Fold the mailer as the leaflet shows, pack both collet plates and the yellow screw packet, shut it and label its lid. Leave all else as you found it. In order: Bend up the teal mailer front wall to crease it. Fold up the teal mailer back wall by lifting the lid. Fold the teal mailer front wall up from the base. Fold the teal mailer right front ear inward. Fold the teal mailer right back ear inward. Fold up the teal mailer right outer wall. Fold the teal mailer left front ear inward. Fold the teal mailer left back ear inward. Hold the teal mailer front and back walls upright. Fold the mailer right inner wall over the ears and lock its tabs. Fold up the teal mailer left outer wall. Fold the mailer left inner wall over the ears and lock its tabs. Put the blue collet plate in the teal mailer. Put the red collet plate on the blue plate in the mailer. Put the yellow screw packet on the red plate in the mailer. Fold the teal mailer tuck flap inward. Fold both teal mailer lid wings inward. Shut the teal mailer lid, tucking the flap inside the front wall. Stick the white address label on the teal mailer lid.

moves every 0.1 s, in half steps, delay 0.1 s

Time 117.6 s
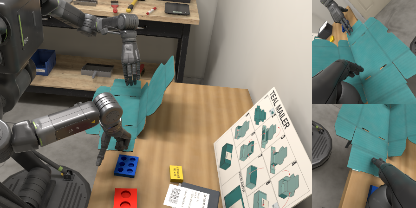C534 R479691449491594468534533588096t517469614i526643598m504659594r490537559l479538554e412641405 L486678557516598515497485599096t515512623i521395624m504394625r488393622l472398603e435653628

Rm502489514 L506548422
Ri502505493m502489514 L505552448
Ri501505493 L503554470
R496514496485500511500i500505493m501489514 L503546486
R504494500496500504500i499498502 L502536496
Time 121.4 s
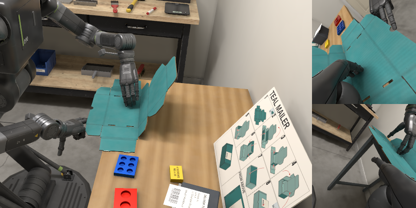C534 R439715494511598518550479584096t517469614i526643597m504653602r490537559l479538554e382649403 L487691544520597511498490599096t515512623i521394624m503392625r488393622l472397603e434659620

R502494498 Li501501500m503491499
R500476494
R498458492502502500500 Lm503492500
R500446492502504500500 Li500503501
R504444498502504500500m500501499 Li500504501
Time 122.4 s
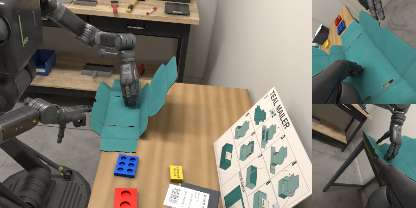C534 R443697493513597518555478580096t517469614i526643597m506650606r490537559l479538554e382644400 L488691544520597510497490599096t515512623i521395624m503393625r488393622l472397603e434659620

R556474505502512500500m492506493 Li500510503m503493499
R560488505496512504500m491506493 Li500511503
R562498505492512508500m489505492 Li501512503
R556512505490512508500m488505492 Li501512503
R544518502490512508500m489505492 Li502512503m503496500
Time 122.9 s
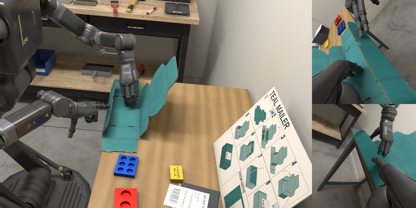C534 R455694494511598514561482577096t517469614i526643597m502653603r490537559l479538554e390651405 L487691543519598510498490599096t515512623i519397625m505389625r488393622l472397603e434659619

R526516501m492505492 Lm502498500
R508506498498504502500m496505492 Lm502499500
R486496495504498498500m498505492 Lm502500500
R466490494508494496500m500505492 Li503511502m502500500
R450492494510492496500m503505492 Lm502501500
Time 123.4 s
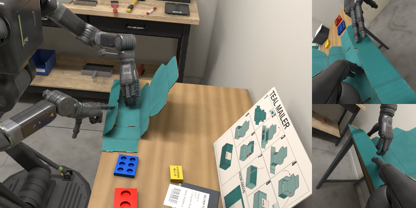C534 R455695494512598514562481577096t517469614i526643597m501657598r490537559l479538554e391652406 L487691543519598510498490599096t515512623i519398625m505390625r488393622l472397603e434659619

R442504495508492496500m506505492 Lm501502500
R442516497504492498500m507505492 Li504511503
R452520498502492500500m505505492 Lm500503501
R472514499m499498503
Rm496494509 Lm499503501
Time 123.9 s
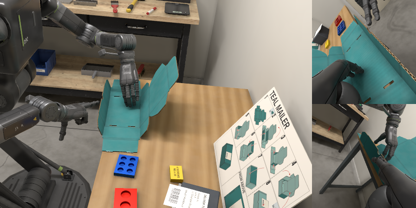C534 R442696493514597520556476579096t517469614i526643597m509662589r490537559l479538554e382645400 L487691543519598510498490599096t515512623i519398625m506391625r488393622l472397603e434659619

Li505510502m499504501
hold
Lm498504501
Li506510502m499504500
hold
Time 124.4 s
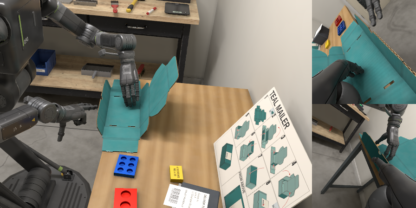C534 R442697493513597520555476580096t517469614i526643597m505654602r490537559l479538554e381644400 L488691543519598510498490599096t515512623i520398625m504394625r488393622l472397603e434659619

R502500504
Lm500499500
R502500504 Lm500498500
hold
hold
R509492474488490505500 Li506511503m500499500
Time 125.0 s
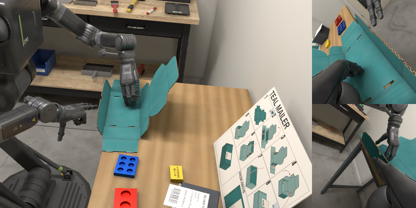C534 R442697494513597520555476580096t517469614i526643597m505654602r490537559l479538554e381644400 L488691543519598510497490599096t515512623i520398625m504394625r488393622l472397603e434659619

R515486447477480511500
R522480427471474513500
R523482429471474515500
R523480429471474513500
R525480429471474513500
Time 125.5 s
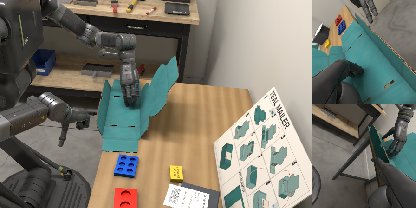C534 R445693478502600500541499591096t517469614i526643597m505654602r490537559l479538554e390632394 L488690543519598510497490599096t515512623i521398625m504394625r488393622l472397603e434659619

R528484423473474513500
R536490418475476513500
R552492425483482511500
R565492445490488508500
R579484474495490510500
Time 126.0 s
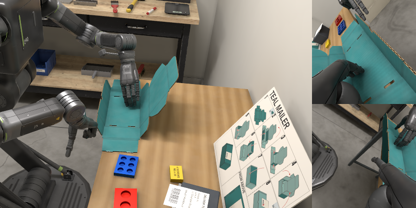C534 R454691460495598483524517596096t517469614i526643597m505654601r490537559l479538554e396629394 L488690543519598510497490599096t515512623i521398625m504394625r488393622l472397603e434659619

R582474504493486512500
R580468532491484514500m499505492 Li505510502
R571468551491482516500m496505492
R555474565491480518500m493505492
R538482572491480518500m492505492
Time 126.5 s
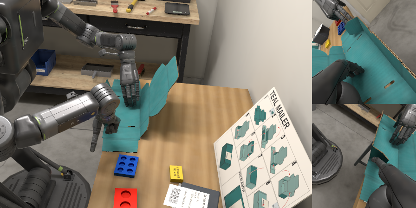C534 R471684466485596476508525596096t517469614i526643597m504655601r490537559l479538554e419639407 L488690543519598510497490599096t515512623i521398625m504394625r488393622l472397603e434659619

R516492571491482516500m494505492
R503498560493486512500m499505492
R496500538i501502498m504504495 Li505511503
R497500512i502503497m506500500
R498500468504508492500i503503496m504499502
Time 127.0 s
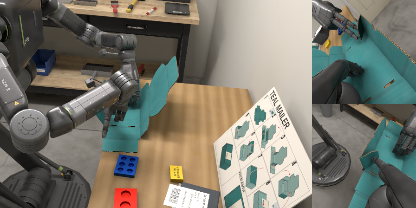C534 R472683477480593470496530595096t517469614i526644597m502658596r490537559l479538554e430641417 L488691543519598510497490599096t515512623i521398625m504393625r488393622l472397603e434659619

R503502432507516486500m502498503 Li505511502
R523508407506510492500i502504493
R549512407500498502500i500505493m501499501 Li505510502
R578514414495490510500i499503495 Li505510502
R592510423493488510500i499500500m500498502
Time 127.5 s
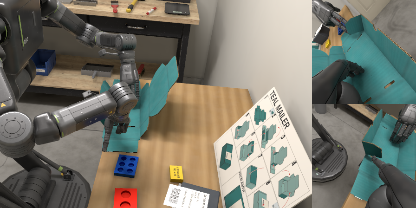C534 R480685458481594473500528596096t517469614i528647592m504655600r490537559l479538554e426638411 L488690543519598510497490599096t515512623i521398625m504393625r488393622l472397603e434659619

R599506435i499499502 Li504511502
R600500449
R601498471
R602498493i500498501 Li504511503
R593500509i500498502
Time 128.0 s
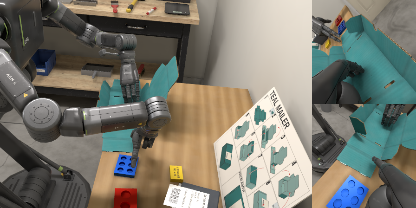C534 R503686447479593471496529596096t517469614i527645595m504654602r490537559l479538554e443634425 L488690543519598510497490599096t515512623i521398625m504393625r488393622l472397603e434659619

R579500514
R567500517
R536504538
R501510560500502498500
R460512550500506496500e459544446
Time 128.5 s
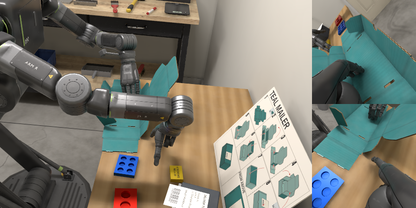C534 R515687455479593470496530595096t517469614i527644596m504654602r490537559l479538554e454629441 L488691543519598510498490600096t515512623i521397625m504393625r488393622l472397603e434659619

R435506517500512494500e433546407
R414496498502518492500
R404486501504522492500
R405478517503526490500i500499501 Li503511502
R412474538502526490500
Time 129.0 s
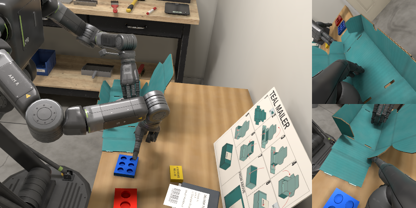C534 R497686458482595474512529595096t517469614i526643597m504654602r490537559l479538554e435638419 L488690543519598510498490599096t515512623i521398625m504393625r488393622l472397603e434660620

R423476558504528490500i501499501
R432482573503532488500i503500500
R446496581503536486500i504502498
R462506586503538486500i504503497
R484516581503534488500i501502498m502500499
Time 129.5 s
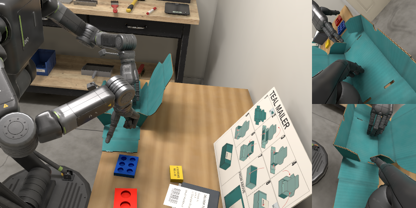C534 R482684474486597480540524588096t517469614i529644596m503653603r490537559l479538554e424642412 L488691543519598510498490599096t515512623i521398625m504393625r488393622l472397603e434660619

R502522572503528490500i498500500m503501498
R510518548502518492500i497499501m504502497
R507510524502508496500i498499501m503503497
R501492482500492502500m501501500 Li504511503
R495480444498476510500m498498503
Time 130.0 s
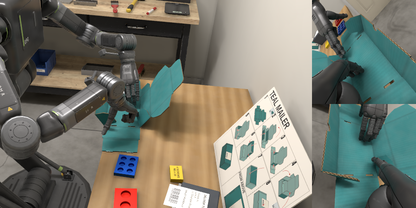C534 R482687483489598483552521583096t517469614i527644597m507655600r490537559l479538554e424646415 L488691543519598510498490599096t515512623i520398625m504393625r488393622l472397603e434660619

R498478414497468512500m495497504
R499488404498466510500m492497504
R485506403500474502500m497500500 Li505511502
R461524404504484490500m501501498
R456526428503494488500
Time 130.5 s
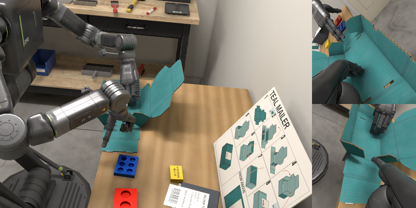C534 R479686462490597480532522592096t517469614i527644597m502652604r490537559l479538554e416639405 L488691543519598510498490600096t515512623i521398625m504393625r488393622l472397603e434660619

R472514461m502501498
Rm501501499
hold
R504500504
R496502500504502502500 L493526510
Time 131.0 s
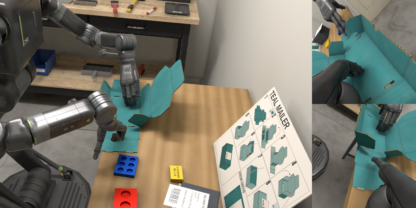C534 R475688457493598481532520593096t517469614i527644597m504654602r490537559l479538554e409637401 L488690543519598510497490599096t515512623i521398625m504393625r488393622l472397603e434660619

R472508495514508503500 L489526511
R448514493524512507500 L483526511
R431518491532516508500e424464464 L477526511i505511503
R430518493534516508500 L472524509
R430518495534516508500 L472524509
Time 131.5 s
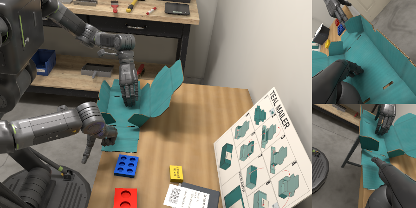C534 R466691456488599498539507592096t517469614i527644597m504653602r490537559l479538554e400633397 L486691543519598510497490599096t515512623i519398625m504393625r488393622l472397603e433660620

R430518497532516508500 L474524509
R432518499532516508500 Li508511502
R436520503532516508500
R442526509534516508500
R451532512534516508500 Li509511503m501501500
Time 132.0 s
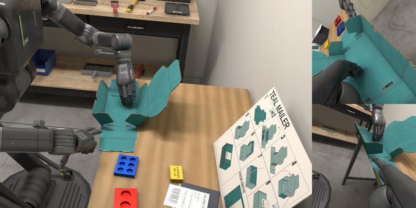C534 R448696457483594529552483584096t517469614i527644597m504653602r490537559l479538554e384621391 L484691543519597511496490599096t515512623i519398625m504393625r488393622l472397603e432660621

R457538514534516508500
R461542518532516508500 Li509511503
R463544522532516508500 Li510511502
R467536522528514507500
R479522515518510505500 Lm499500500
